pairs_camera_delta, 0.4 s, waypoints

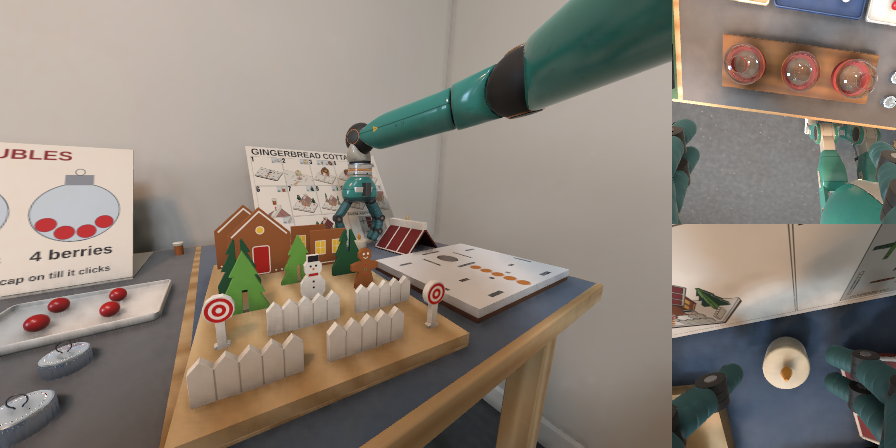R 58 29 573, 0 99 17, 93 -6 36, 62, tips 0 -40 145, 12 39 147, -12 39 147. L -416 -117 -78, 0 98 18, 83 -10 55, 126, tips 0 75 145, 12 -74 147, -12 -74 147. Base. Head -34 10. Camera 168, 0 -98 -18

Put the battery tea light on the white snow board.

R: position x=+0 y=+9 z=+1 rotation rx=+0.2 ry=-0.3 rz=+0.0 grip=-1 thumb thumb_x=+0 thumb_y=+0 thumb_z=+0 index index_x=+0 index_y=+0 index_z=-1 middle middle_x=+0 middle_y=+0 middle_z=-1 | L: position x=+0 y=+0 z=+0 | head pan=-0.1 tilt=+0.1
